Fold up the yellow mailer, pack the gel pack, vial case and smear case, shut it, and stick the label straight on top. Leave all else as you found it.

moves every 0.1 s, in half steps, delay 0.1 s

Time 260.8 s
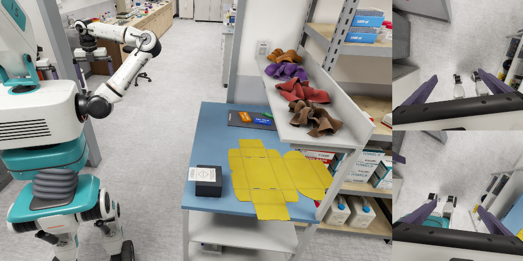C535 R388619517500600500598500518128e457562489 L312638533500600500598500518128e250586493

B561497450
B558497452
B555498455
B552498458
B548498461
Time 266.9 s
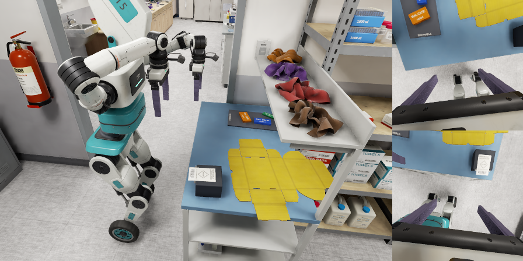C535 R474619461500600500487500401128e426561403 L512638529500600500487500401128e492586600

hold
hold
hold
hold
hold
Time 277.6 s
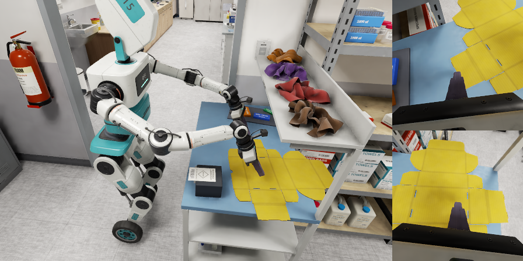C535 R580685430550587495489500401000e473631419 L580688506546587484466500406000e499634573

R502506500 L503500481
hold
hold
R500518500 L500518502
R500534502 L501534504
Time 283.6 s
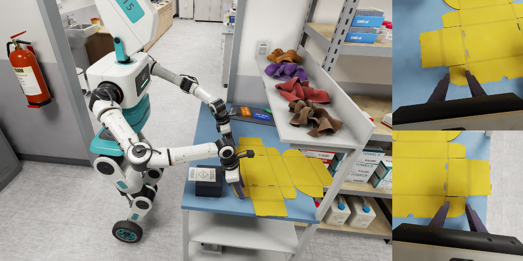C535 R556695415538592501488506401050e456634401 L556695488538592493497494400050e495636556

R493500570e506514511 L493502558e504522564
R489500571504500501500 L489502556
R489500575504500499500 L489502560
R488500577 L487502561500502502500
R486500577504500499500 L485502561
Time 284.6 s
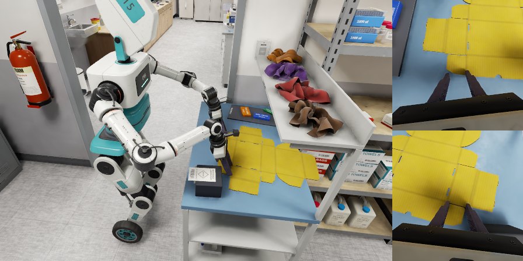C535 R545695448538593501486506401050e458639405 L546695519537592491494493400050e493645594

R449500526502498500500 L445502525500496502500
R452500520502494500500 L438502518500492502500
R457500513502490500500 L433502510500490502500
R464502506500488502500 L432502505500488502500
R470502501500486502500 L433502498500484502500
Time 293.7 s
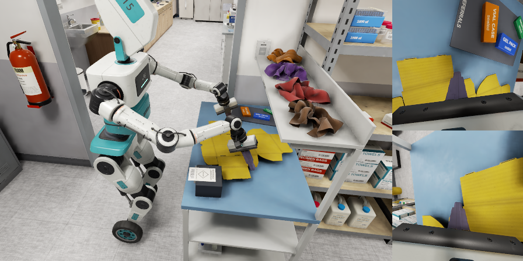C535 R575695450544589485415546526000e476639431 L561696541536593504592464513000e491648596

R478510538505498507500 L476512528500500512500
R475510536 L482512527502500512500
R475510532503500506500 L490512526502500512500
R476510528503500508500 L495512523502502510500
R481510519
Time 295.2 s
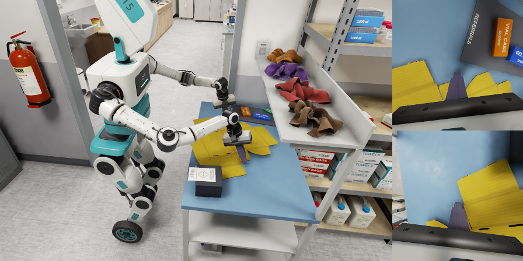C535 R567696460536593489411537527000e477639432 L555696552522598502597478514000e489647603

R463508508504514514500 L504510516501514506500
R460508500504512512500 L502510516503512506500
R453510495504512514500 L500512514503510506500
R445510498502510516500e491516493 L496512515503508506500
R447510498502508516500 L492512515503508506500
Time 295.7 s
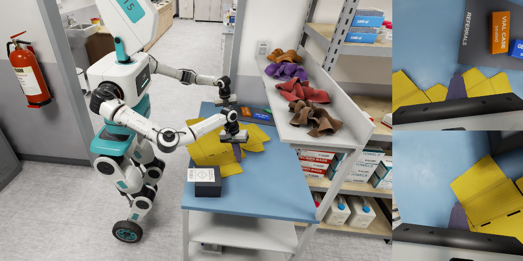C535 R558696462527596489413529541000e476641431 L555696553516599499599484500000e490645604

R451510499504508516500 L486512514505508507500
R449510500504508515500 L480512513505506507500
R449510500502506516500 L473512510503504508500
R452510501504506516500 L469512509504504510500
R452510503504504514500 L467512507504504510500
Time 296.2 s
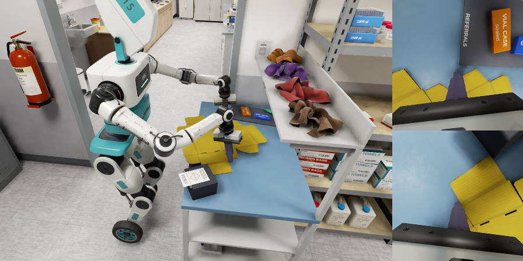C535 R548696462518598491414520547000e473643428 L552696555513599499599487494000e489644606

R450510504504504514500 L467512507502504510500
R450510504504504516500 L465512508502504512500
R450510506506502515500 L463512508502504512500
R450510506506502513500 L460512506502502510500
R448510506504502514500 L459512506504502510500
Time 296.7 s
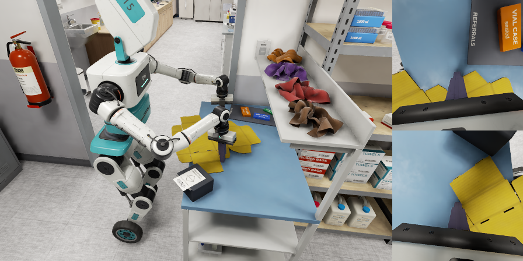C535 R538696463510599495415511551000e470645425 L546696556507600499599493490000e488645608

R450510504504502514500 L459512506502502512500
R450510506506502515500e489498481 L458512504502502512500e494498515
R456508505e493490479 L460512504e494496515
R464508504504500510500e494494485 L466512505501502508500
R478508501 L476512504
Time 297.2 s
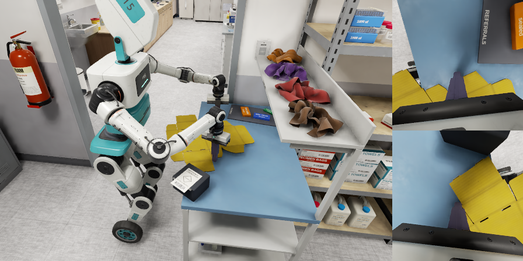C535 R529696465503600499415503553000e468645421 L539696557503600500599497490000e487644611

R490508500501498506500
hold
hold
L468482501501498508500e504482512
L445458500502496510500e504460528
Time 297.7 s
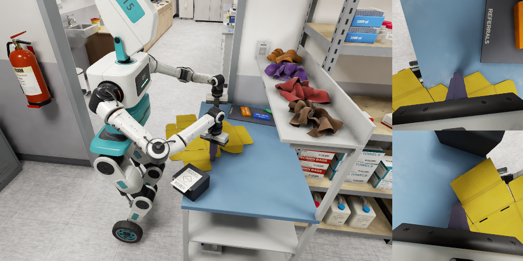C535 R527696465501600500415501552000e468644420 L536696557501600500599499489000e486643613

L431460497501492508500e500454536
L410484494500490510500e490458542
L400496495500488510500e484472539
L398498496500488512500e481492531
L398500494500488512500e481504523
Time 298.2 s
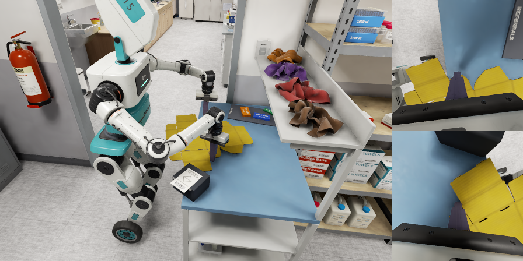C535 R527696465501600500415501552000e468644420 L514690556494600500600506497000e483635623

L398500494500488512500
L400498495500488512500
L400498495500488512500
L400500493500488512500
L402502493500490510500
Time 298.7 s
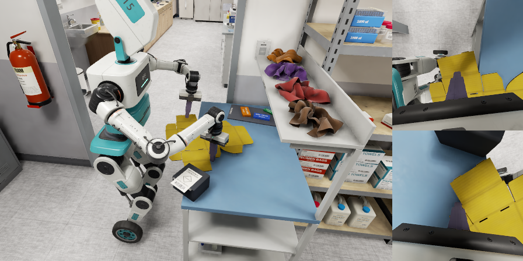C535 R527696465501600500415501552000e468644420 L489690555485599499599515508000e479636627

L414512495500490510500
L433526496499492508500
L465544497
L498552500
L519536505
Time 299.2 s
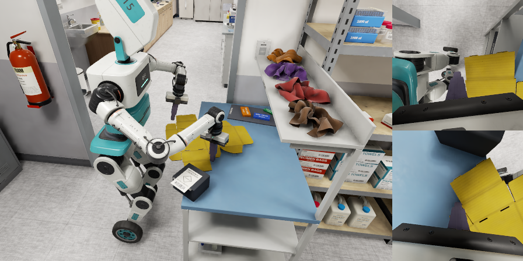C535 R527696465501600500415501552000e468644420 L469697554478598497596522515000e474642630

L530512510500502498500
L537502516501508494500
L540500520500512490500
L544500520502512490500
L546500521502514490500
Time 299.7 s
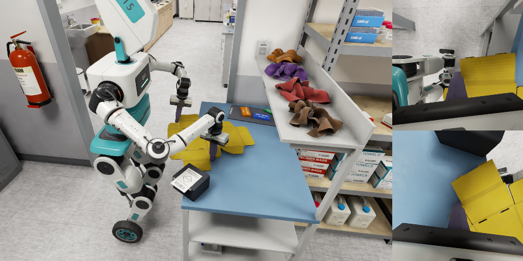C535 R527696465501600500415501552000e468644420 L477700557482598498598518510000e473640632

L548500521500514488500
L548500521500514488500
L545502517500514488500
L545502515500512488500
L541500514500510490500
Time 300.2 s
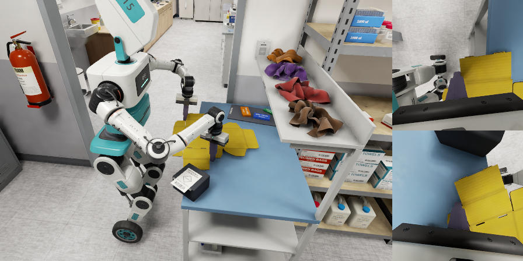C535 R527696465501600500415501552000e468644420 L491701563493600501600507496000e472637634

L536500511499510492500
L527500506499508494500
R494502499 L519494503499506494510
R496468490e505466483 L508460497497504496507
R499430478500500502524e511428466 L503428483496500499523
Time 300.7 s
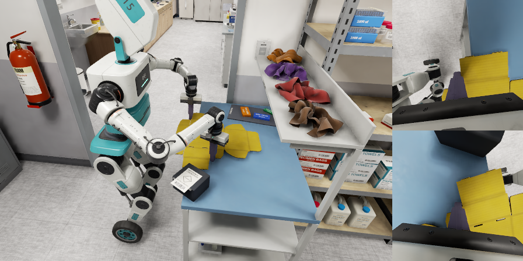C535 R526696465500600500415500552000e469641419 L498699565500600500599500488000e472635635

R491416469e503418457 L525444450488500502500
R480426463500500500540e488424451 L550482419478500503540
R472442462500500500540e479446455 L562500407474500504538
R466454463500500502540e473464460 L564502405472500504540
R462462461500500502540e469468460 L564500403472500502530
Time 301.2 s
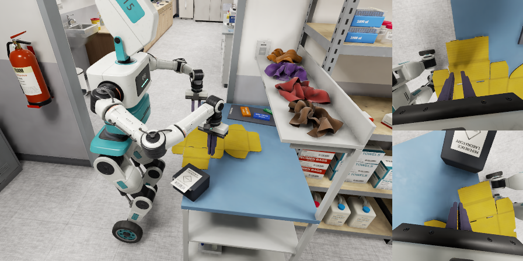C535 R522677455500600500415501552025e465624406 L509690547497599483599501488042e481637625

R461466456500502500540e463466457 L564500405474500502530
R459474444500504500540e450472451 L564500405474500502500
R455482432500506502538 L564500405472498500519
R455494422500510502500 L564500405472498500500
R456502416500512502514 L559500412474500502500
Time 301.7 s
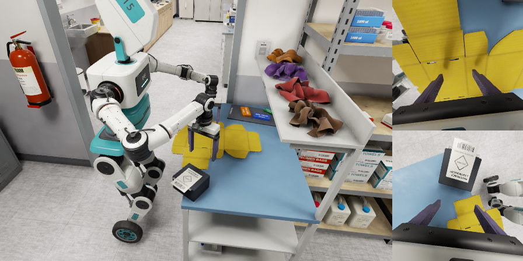C535 R510669440500600500417500556114e451618393 L527689521495591459599501488099e489642608

R456506414500512502500 L538500445484500500500
R459506421500512500500 L513502482
R476502453
R494500485
R500500500498500502500
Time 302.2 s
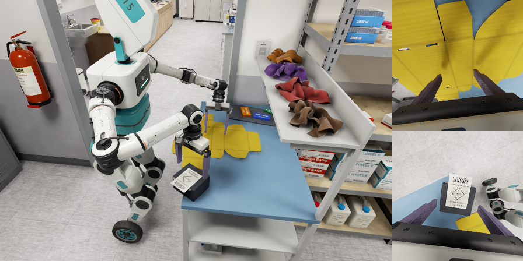C535 R501670422501600500422500563128e436617386 L533689512494587451599500488099e491643603

L500500500
hold
hold
hold
R500518498500502500500
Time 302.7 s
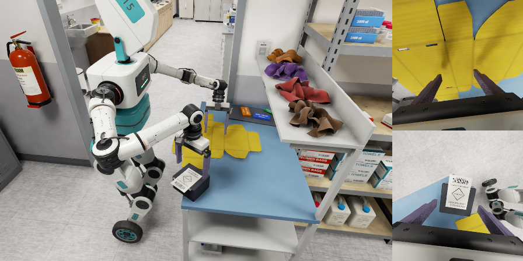C535 R501670422500600500422500563128e437617386 L533689512494587451599500488099e491643603

R500534498
R500540498500502500500
R500542498
R498542500
R500542500
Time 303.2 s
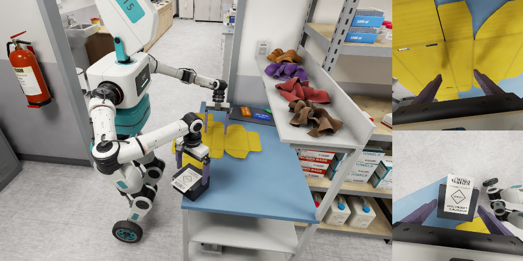C535 R501680422499600500423500564128e436620386 L533689512494587451599500488099e491643603

R500542500
R500538500
R500524500
R500508500
hold
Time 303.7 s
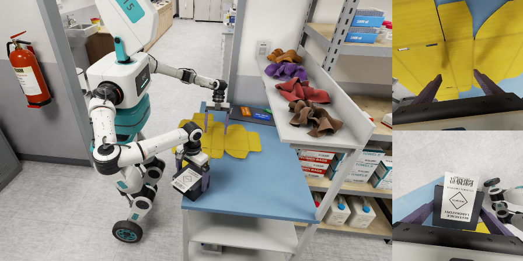C535 R501689422500600500423500564128e435623386 L533689512494587451599500488099e491643603

R500500500500500500497
hold
hold
hold
R500500500500500500497
hold
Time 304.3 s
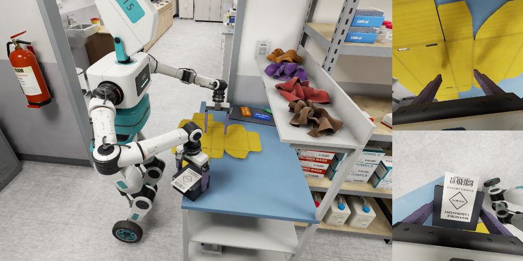C535 R501689421500600500423500564122e435623386 L533689512494587451599500488099e491643603

R496500501500500500497
hold
R496500503500500500497
hold
R496498503
R502490502500502500500
R508484501500504500500
R516482501500516500500
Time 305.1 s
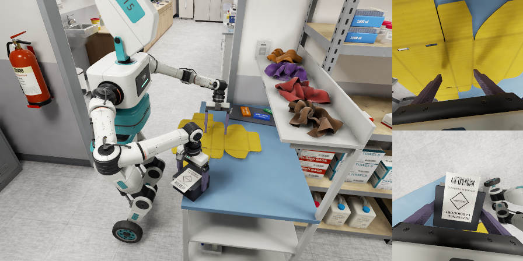C535 R501689421500600500424500565120e435623386 L533689511494587451599500488099e491643603

R525480502500530500500
R529480502500536498500
R527480502500534498500
R525480502500534498500
R523480503500534498500e522490509
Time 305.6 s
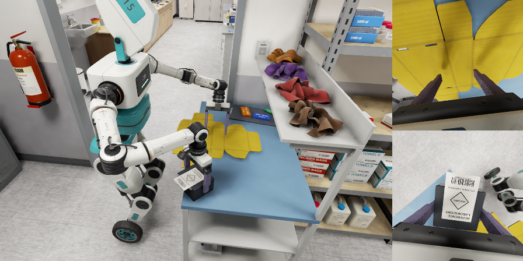C535 R507689421499600500442500581120e440624388 L533689511494587451599500488099e491643603

R523482503500532500500
R523482503500532500500
R523472503500534500500
R525472502498534498500
R525478504498532498500
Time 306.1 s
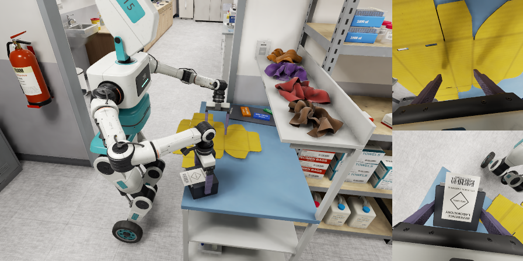C535 R513687422499600500472499596120e445623391 L533689511494587451599500488099e491643603

R523486503500532500500
R523488503500532500500
R520490501500530500500
R512494502500518498500
R504498501
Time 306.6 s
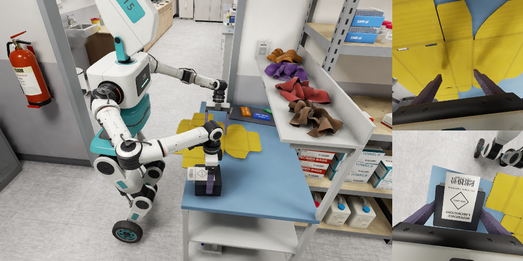C535 R520687422499600500505500600120e451624394 L533689511494587451599500488099e491643603

R498494502500500500500
R498488502500500500497
hold
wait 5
R498500502500500500510
hold
